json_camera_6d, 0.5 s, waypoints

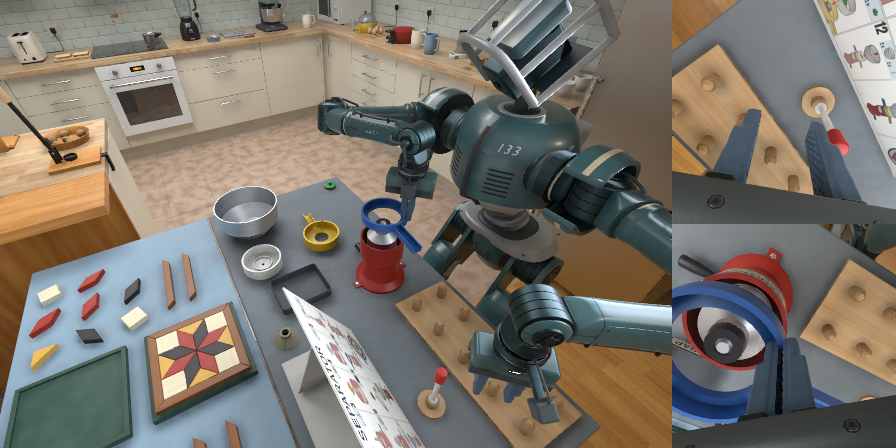R 180 -23 851, 3 77 63, 94 19 -28, 2. L 260 275 556, 2 77 64, -96 -17 23, 38. Base. Camera 779, -4 -77 -64
{"right": {"position": [0.180, -0.023, 0.851], "rotation": [0.337, -0.605, 0.721, 0.941, 0.190, -0.280], "gripper": 0.002}, "left": {"position": [0.260, 0.275, 0.556], "rotation": [-0.286, 0.617, -0.733, -0.958, -0.166, 0.234], "gripper": 0.038}, "base": [0.000, 0.000, 0.000]}

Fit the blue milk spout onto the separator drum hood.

{"right": {"position": [0.180, 0.018, 0.886], "rotation": [0.287, -0.613, 0.736, 0.957, 0.157, -0.242], "gripper": 0.000}, "left": {"position": [0.260, 0.275, 0.556], "rotation": [-0.286, 0.617, -0.733, -0.958, -0.166, 0.234], "gripper": 0.038}, "base": [0.000, 0.000, 0.000]}
